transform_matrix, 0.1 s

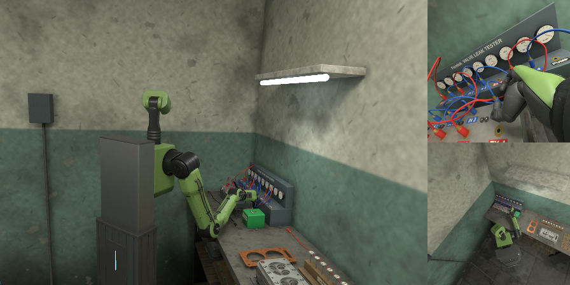R 655 -227 915, 75 48 -45, 56 -83 5, 15, tips 17 26 107, 17 68 107, 7 43 72, -10 40 65. Base. Camera -885 -890 1513, 84 51 -16, 52 -85 5
matrix: 0.352 0.555 0.753 0.655 0.288 -0.830 0.477 -0.227 0.890 0.049 -0.453 0.915; gripper: 0.015; thumb: 0.017 0.026 0.107; index: 0.017 0.068 0.107; middle: 0.007 0.043 0.072; ring: -0.010 0.040 0.065
base: 0.000 0.000 0.000

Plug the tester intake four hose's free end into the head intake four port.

matrix: 0.360 0.563 0.744 0.637 0.363 -0.819 0.445 -0.236 0.859 0.110 -0.499 0.935; thumb: 0.017 0.026 0.106; index: 0.017 0.069 0.107; middle: 0.007 0.044 0.074; ring: -0.010 0.040 0.066
